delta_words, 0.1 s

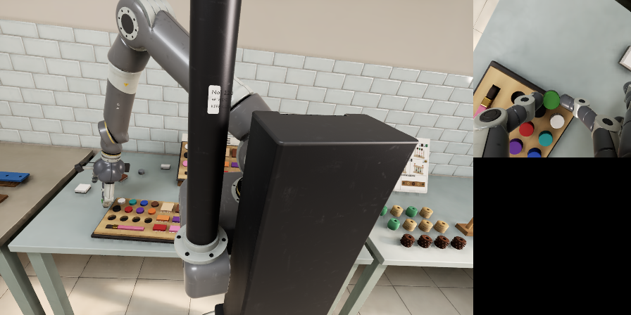R -424 619 717, -22 98 -5, -49 -6 87, 24, tips 0 -26 176, 30 111 168, 0 22 178, -30 111 168. Base. Camera 689, 5 48 88, 99 -11 0

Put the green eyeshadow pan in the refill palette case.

R right 56 near 16 tipright 1 close 15t500503499i500500500m500496499r500506495 B500500500
